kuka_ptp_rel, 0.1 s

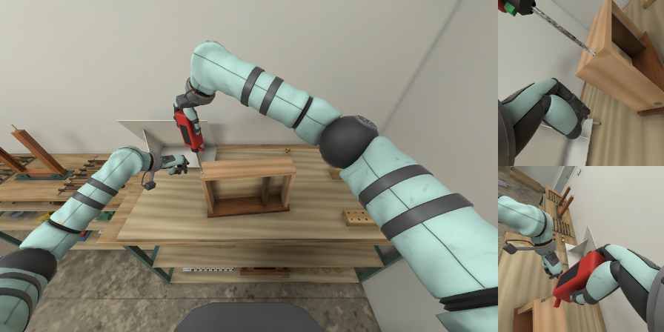R joints 95 12 -52 63 98 -83 44, 505 169 429, -3 8 -100, 64 77 5, 35, tips 3 15 103, 19 61 105, 4 64 106. L joints 31 47 -19 93 87 -64 -13, 552 246 219, 29 -9 -95, -62 74 -26, 0, tips 18 -37 68, 15 -40 105, 5 -37 63. Torso joints 386. Base. Head 0 42. Camera 84 2 684, 73 0 -68, 0 -100 0

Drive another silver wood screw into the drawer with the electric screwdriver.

R: PTP_REL {A1 -0.11, A2 -0.03, A3 0.00, A4 -0.12, A5 -0.06, A6 0.09, A7 -0.19}
R: GRIP(19.4)
R: SET_thumb({thumb_x 1.3, thumb_y 3.3, thumb_z -3.6})
R: SET_index({index_x -0.4, index_y -2.6, index_z -2.0})
R: SET_middle({middle_x 0.1, middle_y -1.5, middle_z -1.0})
L: PTP_REL {A1 0.05, A2 -0.04, A3 -0.02, A4 -0.13, A5 0.04, A6 0.00, A7 -0.08}
